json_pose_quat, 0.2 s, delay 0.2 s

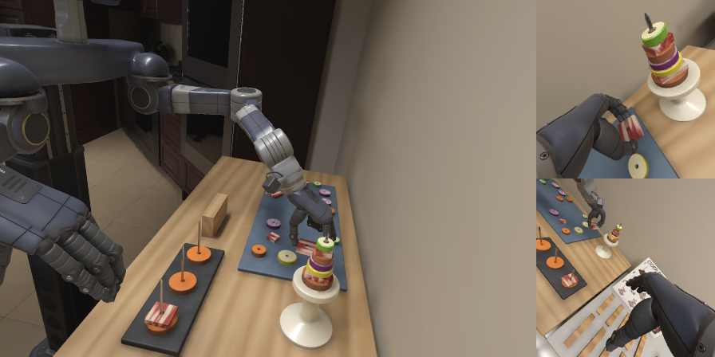R 442 -433 273, -1 1 -100, 88 48 0, 96, tips 15 -12 123, 21 106 124, 4 106 125, -13 107 122, -28 104 102. L 664 -8 111, 1 0 -100, -100 -4 -1, 39, tips 15 -19 125, 24 -73 125, 6 -73 125, -9 -40 59, -21 -40 53. Base. Camera 717 -625 542, -24 88 -42, 94 32 12
{"right": {"position": [0.442, -0.433, 0.273], "rotation": [0.004, -0.510, -0.860, -0.001], "gripper": 0.096, "thumb": [0.015, -0.012, 0.123], "index": [0.021, 0.106, 0.124], "middle": [0.004, 0.106, 0.125], "ring": [-0.013, 0.107, 0.122], "little": [-0.028, 0.104, 0.102]}, "left": {"position": [0.664, -0.008, 0.111], "rotation": [0.003, -0.721, 0.693, -0.003], "gripper": 0.039, "thumb": [0.015, -0.019, 0.125], "index": [0.024, -0.073, 0.125], "middle": [0.006, -0.073, 0.125], "ring": [-0.009, -0.040, 0.059], "little": [-0.021, -0.040, 0.053]}, "base": [0.000, 0.000, 0.000]}

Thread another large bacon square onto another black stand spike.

{"left": {"position": [0.589, -0.056, 0.147], "rotation": [0.000, -0.738, 0.674, -0.003], "gripper": 0.025, "thumb": [0.016, -0.027, 0.123], "index": [0.024, -0.069, 0.124], "middle": [0.006, -0.069, 0.124], "ring": [-0.010, -0.042, 0.056], "little": [-0.021, -0.041, 0.051]}}
